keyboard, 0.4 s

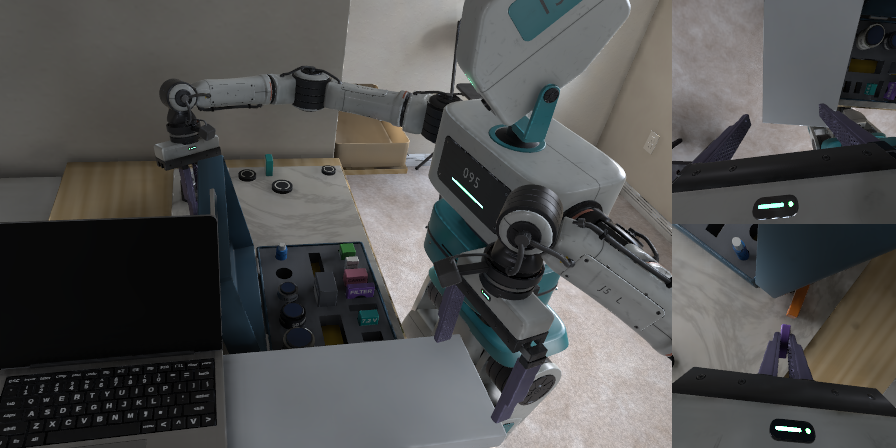R -231 768 1014, 16 97 -20, -78 0 -63, 14. L 245 602 485, 0 100 0, -41 0 91, 128. Base. Camera 1749, 6 61 79, 100 -10 0

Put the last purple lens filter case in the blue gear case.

R> d45 r76 w4 q11 x14
